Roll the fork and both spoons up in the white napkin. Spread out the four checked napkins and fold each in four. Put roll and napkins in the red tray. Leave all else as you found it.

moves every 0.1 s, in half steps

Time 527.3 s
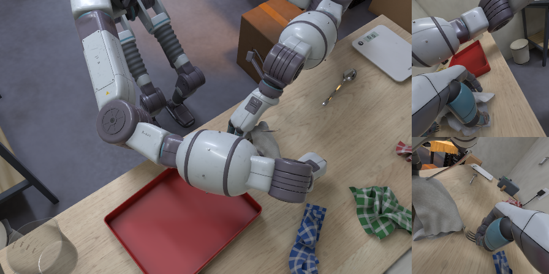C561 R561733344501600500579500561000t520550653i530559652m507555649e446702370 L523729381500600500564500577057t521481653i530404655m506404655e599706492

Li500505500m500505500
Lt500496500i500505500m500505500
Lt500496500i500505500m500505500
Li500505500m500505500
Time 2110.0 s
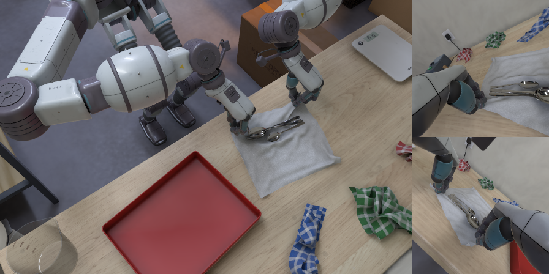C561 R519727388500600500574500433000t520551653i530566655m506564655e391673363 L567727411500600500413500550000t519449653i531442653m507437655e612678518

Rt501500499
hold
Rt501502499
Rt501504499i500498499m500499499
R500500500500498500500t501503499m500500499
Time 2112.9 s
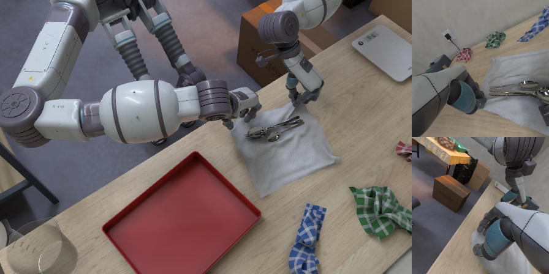C561 R520728392501600500576500565034t521531653i529585654m506585654e391681363 L567728411500600500413500550000t519449653i531442653m507436655e612677518

R502502502500480502500
R502500502500484502500
R502500502500492500500
R500500500
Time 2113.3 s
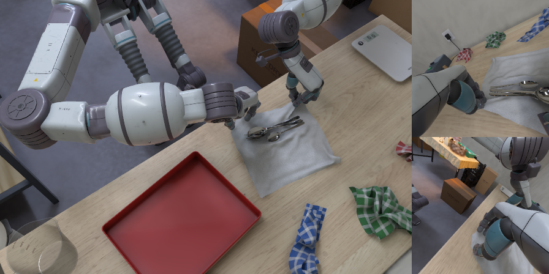C561 R521728393500600500570500572034t521531653i529585654m506585654e394682363 L567728411500600500413500550000t519449653i531442653m507436655e612677518

hold
hold
hold
hold
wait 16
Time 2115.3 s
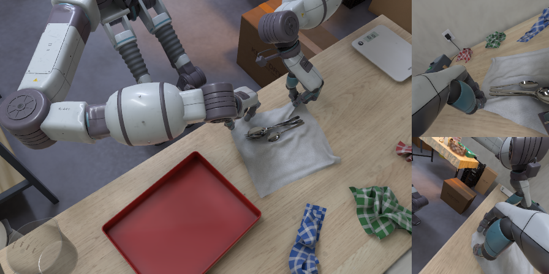C561 R521728392500600500570500572034t521531653i529585654m506585654e394682363 L567727411500600500413500550000t519449653i531442653m507436655e612677518

hold
hold
hold
hold
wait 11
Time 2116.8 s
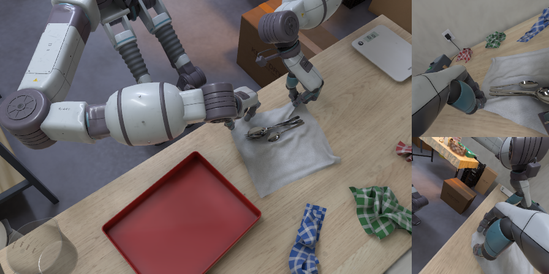C561 R521728392500600500570500572034t521531653i529585654m506585654e394682363 L567727411500600500413500550000t519449653i531442653m507436655e612677518

hold
hold
hold
hold
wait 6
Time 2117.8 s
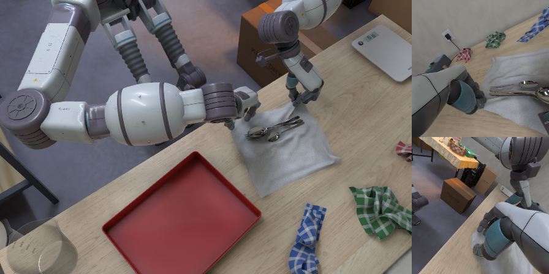C561 R521728392500600500570500572034t521531653i529585654m506585654e394682363 L567727411500600500413500550000t519449653i531442653m507436655e612677518

R502506500500498500500e506496499 L498502500500506500500
R502512502500496500500e508498499 L498502500500512500500
R504516502500494500500 L498502498500516500500
R504516502500494500500 L496500498500516500500
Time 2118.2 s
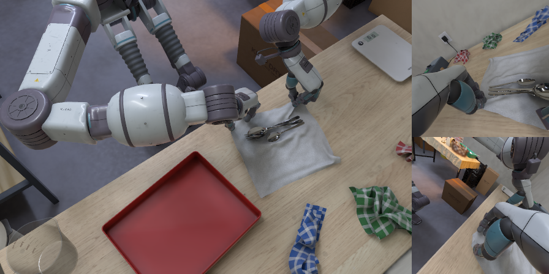C561 R521730393500600500568500573034t521531653i529585654m506585654e395682363 L567728411500600500416500554000t519449653i531442653m507436655e613678520

R504516502 L494504497500516500500
R502512502500496500500 L496502498500512500500
L498502500500506500500
R500502500
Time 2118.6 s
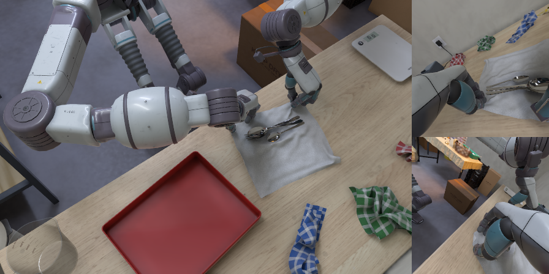C561 R522733393500600500566500575034t521531653i529585654m506585654e396684362 L566728410500600500422500563000t519449653i531442653m507436655e613678522

hold
hold
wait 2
R500502500
R500506500
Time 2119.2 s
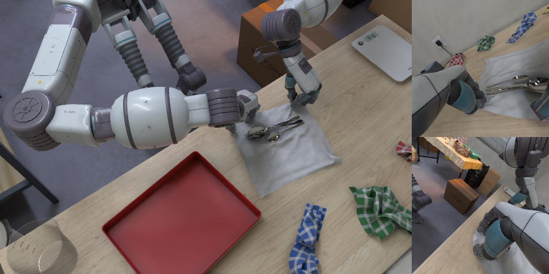C561 R522733393500600500566500575034t521531653i529585654m506585654e396684362 L566728410500600500422500563000t519449653i531442653m507436655e613678522

R500508500
R500508500
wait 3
R500506500t501500500
hold
Ri501501500
hold
hold
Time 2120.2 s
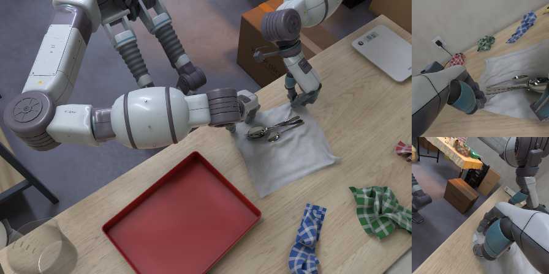C561 R522733393500600500566500575034t521531653i530585654m506585654e397684362 L566728410500600500422500563000t519449653i531442653m507436655e613678522

Ri500500501
Rt500503500i500498500m500497500
Rt500505500i500495500m500495500
Ri500495500
Rt500505500i500495500m500495500
Rt500505500i500495500m500495500
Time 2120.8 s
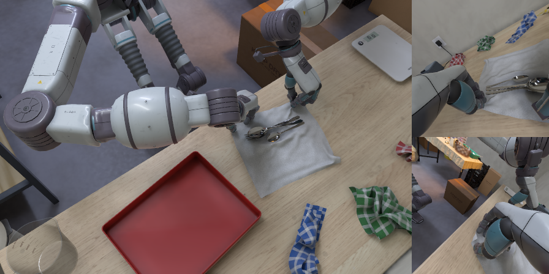C561 R522733393500600500566500575025t521534653i530580655m506580654e397684362 L566728410500600500422500563000t519449653i531442653m507436655e613678522

Rt500505500i500495500m500495500
R500508500t500505500i500495500m500495500
Rt500506500i500495500m500495500
Rt500506500i500495500m500495500
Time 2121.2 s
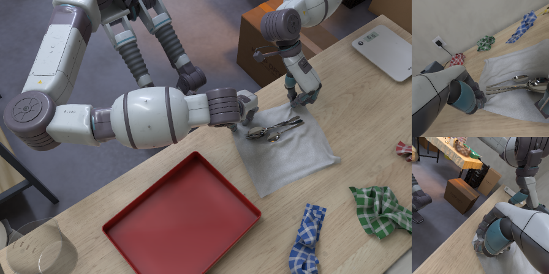C561 R522733393500600499566500575015t521538654i530574655m506573655e397684362 L566728410500600500422500563000t519449653i531442653m507436655e613678522

R502506500t501507500i500494500m500495500
Rt501507499i500494500m500495500
Rt501508499i500494500m500495500
Ri500494500m500495500
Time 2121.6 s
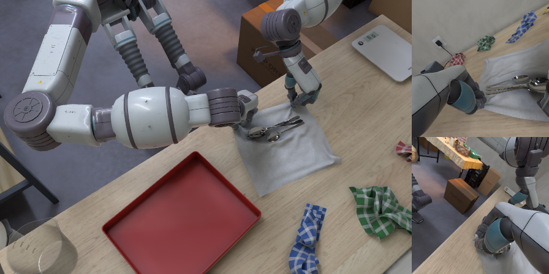C561 R522733393500600500566500575001t521545653i530567655m506567655e397684362 L566728410500600500422500563000t519449653i531442653m507436655e613678522

Rt500505500i500493499m500495500
Rt500505500m500495500
R498508498t500506500
Rt501513496i499488496m500495498
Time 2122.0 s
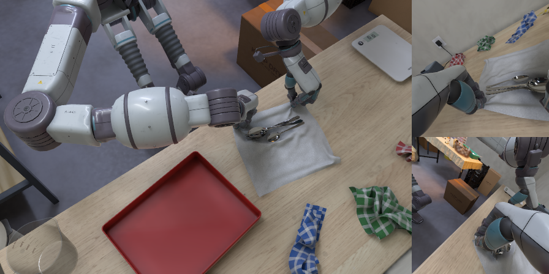C561 R522733393500600500566500575000t521549654i531565656m506562655e397684362 L566728410500600500422500563000t519449653i531442653m507436655e613678522

Rt503526489i498480491m501491495
R500506500t505536483i497474488m501489494
Rt505533484
R500506500
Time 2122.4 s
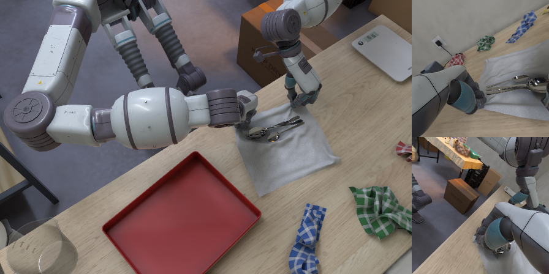C561 R522733393500600500566500575000t520554652i531560654m506559654e397684362 L566728410500600500422500563000t519449653i531442653m507436655e613678522

Rt506530486
hold
hold
hold
R500508500
hold
hold
R500506500
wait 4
R500508500
hold
hold
hold
R502502498
